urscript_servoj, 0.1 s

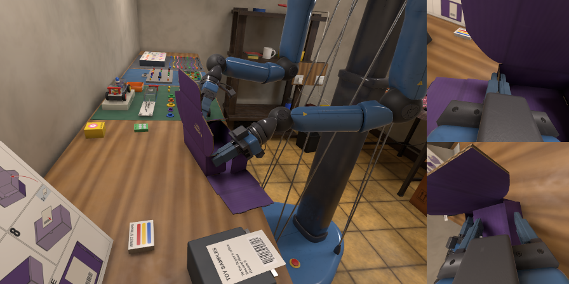R joints 0 -8 108 35 -71 5, 491 -97 100, 47 54 -70, 2 -80 -60, 71. L joints -26 -15 98 -46 -33 54, 503 105 59, 88 0 -47, 0 -100 0, 6. Torso joints 756. Base. Camera 752 642 441, -35 -80 -48, -93 37 7
servoj([0.0042, -0.1335, 1.8834, 0.6124, -1.2335, 0.0924]) # right
rq_move(64) # right
servoj([-0.4564, -0.2612, 1.7103, -0.8062, -0.5714, 0.9463]) # left
rq_move(238) # left
set_torso([0.756])
set_base([0.000, 0.000, 0.0000])

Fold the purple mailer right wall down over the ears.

servoj([-0.0948, -0.1278, 1.8434, 0.4515, -1.1720, 0.1494]) # right
rq_move(85) # right
servoj([-0.4503, -0.2555, 1.6893, -0.8283, -0.5560, 0.9699]) # left
rq_move(255) # left
set_base([0.000, 0.000, 0.0001])
